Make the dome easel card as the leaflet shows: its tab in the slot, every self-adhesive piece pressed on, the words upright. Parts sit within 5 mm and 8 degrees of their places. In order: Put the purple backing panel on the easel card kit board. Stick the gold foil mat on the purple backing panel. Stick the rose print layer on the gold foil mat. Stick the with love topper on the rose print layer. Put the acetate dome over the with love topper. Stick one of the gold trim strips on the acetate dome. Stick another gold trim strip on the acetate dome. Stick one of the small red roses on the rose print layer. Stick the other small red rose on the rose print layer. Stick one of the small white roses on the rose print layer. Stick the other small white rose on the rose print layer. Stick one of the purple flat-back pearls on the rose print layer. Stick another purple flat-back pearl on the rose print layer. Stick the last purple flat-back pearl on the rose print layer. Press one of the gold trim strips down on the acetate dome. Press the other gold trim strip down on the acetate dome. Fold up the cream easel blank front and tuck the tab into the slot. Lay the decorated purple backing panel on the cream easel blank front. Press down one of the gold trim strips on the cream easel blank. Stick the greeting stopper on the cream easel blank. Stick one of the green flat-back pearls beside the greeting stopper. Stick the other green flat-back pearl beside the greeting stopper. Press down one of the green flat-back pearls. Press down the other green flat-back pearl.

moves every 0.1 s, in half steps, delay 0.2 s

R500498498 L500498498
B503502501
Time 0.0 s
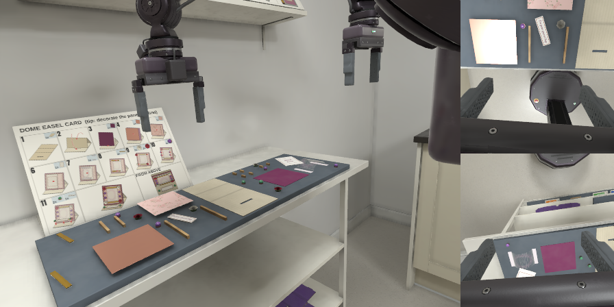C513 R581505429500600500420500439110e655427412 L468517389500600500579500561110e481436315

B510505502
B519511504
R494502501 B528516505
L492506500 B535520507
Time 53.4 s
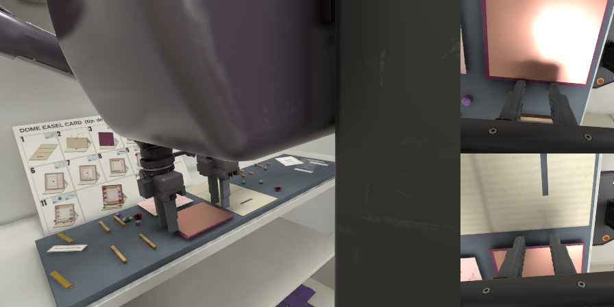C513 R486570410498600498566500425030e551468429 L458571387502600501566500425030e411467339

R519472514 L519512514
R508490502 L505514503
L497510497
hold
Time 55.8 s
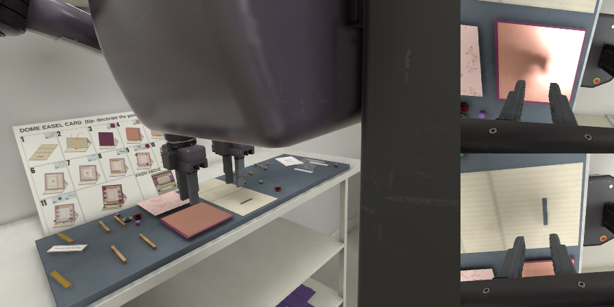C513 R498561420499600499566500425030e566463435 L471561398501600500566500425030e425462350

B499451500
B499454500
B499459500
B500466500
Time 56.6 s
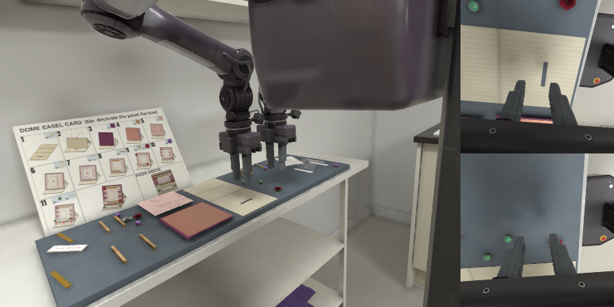C513 R528562446498600498566500425030e595463459 L502561423500600500566500425030e453462374

hold
hold
hold
hold
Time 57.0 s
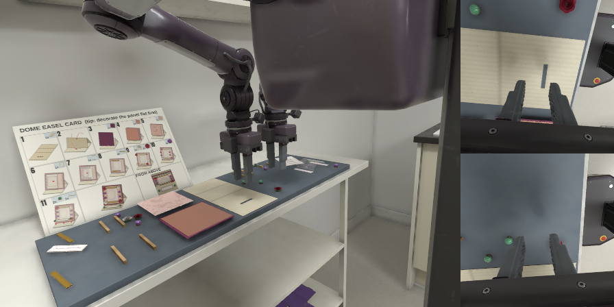C513 R527561445498600499566500425030e595463460 L501561423500600500566500425030e454461375

hold
hold
hold
hold
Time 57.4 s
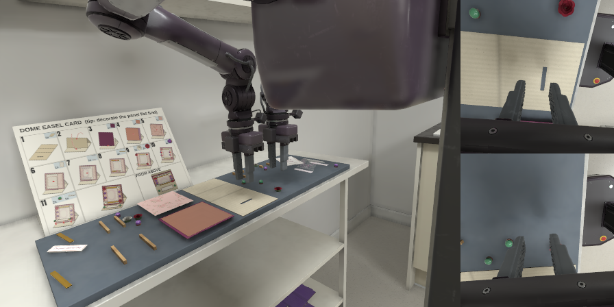C513 R529562446498600498566500425030e596463460 L502561424500600500566500425030e455462375

R471498492 L471500490
R441500488 L438500485
R412500481 L406500478
R392498477 L387502472
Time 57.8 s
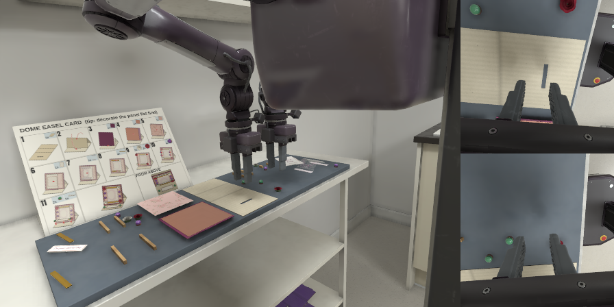C513 R526562445498600498566500425030e593463460 L500561423500600500566500425030e453461374

R387498476 L383502471e443486443
R389500474 L387500472502502498500e451482443
R390500477502502500500 L389500472
R392498477 L389500472500500500500
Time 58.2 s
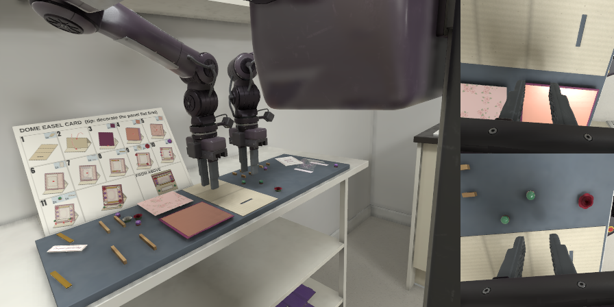C513 R503562442499600498566499425030e570465461 L476562418501600500566500425030e440459362

R390498477e393500453 L387500474
R394500478e397502445 L389502474500500500500
R410498481 L405500478
R434498484 L428498483
